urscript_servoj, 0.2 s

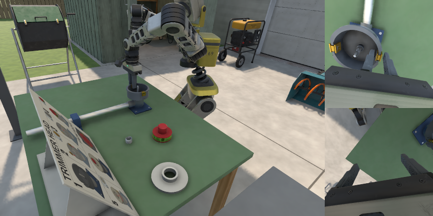R joints 109 13 -83 102 -70 97 -89, 341 14 229, 0 0 -100, 0 100 0, 110. L joints -38 135 31 124 -68 59 87, 359 231 110, 0 0 -100, 54 -84 0, 24. Torso joints 345. Base. Camera 295 1185 553, -9 -85 -52, -100 7 6
servoj([1.9004, 0.2331, -1.4497, 1.7794, -1.2133, 1.6902, -1.5544]) # right
rq_move(0) # right
servoj([-0.6696, 2.3525, 0.5474, 2.1661, -1.1833, 1.0367, 1.5203]) # left
rq_move(199) # left
set_torso([0.345])
set_base([0.000, 0.000, 0.0000])

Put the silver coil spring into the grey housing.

servoj([-0.6619, 2.3511, 0.5500, 2.1652, -1.1754, 1.0444, 1.5159]) # left
rq_move(198) # left
set_base([0.000, 0.000, -0.0004])
